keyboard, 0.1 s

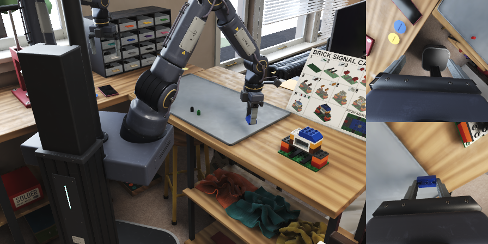R 250 611 1143, 0 100 0, 11 0 -99, 46. L -360 431 1465, 0 100 0, 96 0 -29, 110. Base. Camera 700, -1 48 88, 100 3 0

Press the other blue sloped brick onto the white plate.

R> d8 r4 s7 e4 x10
